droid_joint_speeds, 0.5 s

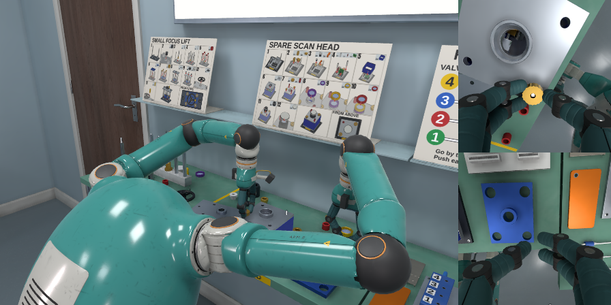R joints 121 119 -60 120 -62 106 -54, 367 -402 157, 1 0 -100, -1 -100 0, 7, tips 0 -13 146, 12 12 147, -12 12 147. L joints 141 27 -65 101 -70 99 -51, 346 -102 132, 0 0 -100, -93 -37 0, 17, tips 0 17 144, 12 -17 146, -12 -16 146. Torso joints 277. Base. Camera -391 -652 651, 72 60 -34, 64 -77 0

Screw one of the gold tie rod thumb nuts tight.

[0.00, 0.00, 0.00, 0.00, 0.00, 0.00, 0.00, 0.94, 0.000, 0.000, 0.000, 0.000, 0.000, 0.000, 0.000, 0.000, 0.000, -0.01, 0.00, 0.01, 0.00, -0.01, 0.02, -2.13, 0.99, 0.000, -0.005, -0.002, 0.000, 0.004, 0.000, 0.000, 0.004, -0.001, -0.001, 0.000, 0.000, 0.000]
